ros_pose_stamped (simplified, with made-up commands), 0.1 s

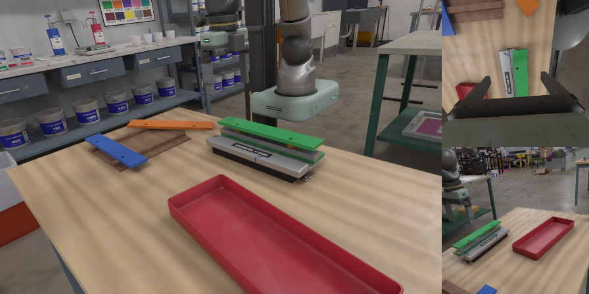R 140 -477 174, 0 0 -100, 0 100 0, 110. Base. Camera 610 -962 341, -65 61 -44, 71 70 -9
pose: {position: {x: 0.1402, y: -0.4769, z: 0.1743}, orientation: {x: 0.000, y: 1.000, z: 0.000, w: 0.000}}
gripper: {position: 0.1100}
base: {forward: 0.0000, left: 0.0000, turn_left: 0.000}

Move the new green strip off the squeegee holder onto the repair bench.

pose: {position: {x: 0.1401, y: -0.4769, z: 0.1741}, orientation: {x: 0.000, y: 1.000, z: 0.000, w: 0.000}}
base: {forward: 0.0506, left: 0.0000, turn_left: -0.002}
